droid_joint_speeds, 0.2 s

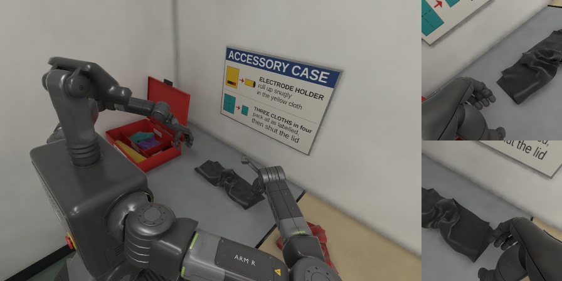R joints 80 68 -80 113 73 -56 51, 477 -237 939, -10 30 -95, 99 8 -8, 47, tips 15 16 124, 21 78 125, 4 77 125, -13 78 122, -28 80 109. L joints 102 57 -102 114 73 -56 54, 478 181 950, -12 -14 -98, -97 22 9, 46, tips 15 -16 124, 21 -77 125, 4 -77 125, -13 -78 122, -28 -80 109. Torso joints 276. Base. Camera -89 -469 1559, 64 53 -55, 67 -74 5

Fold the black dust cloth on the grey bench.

[-0.02, -0.02, -0.02, -0.03, -0.09, 0.00, -0.02, 0.52, 0.000, 0.000, 0.000, 0.000, -0.006, -0.005, 0.000, 0.000, 0.000, 0.000, 0.000, 0.000, 0.000, 0.000, 0.000, -0.16, -0.21, 0.01, 0.09, -0.49, -0.10, 0.93, 0.52, 0.000, 0.000, 0.000, 0.000, 0.000, 0.000, 0.000, 0.000, 0.000, 0.000, 0.000, 0.000, 0.000, 0.000, 0.000, 0.000, 0.000, 0.000, 0.00]
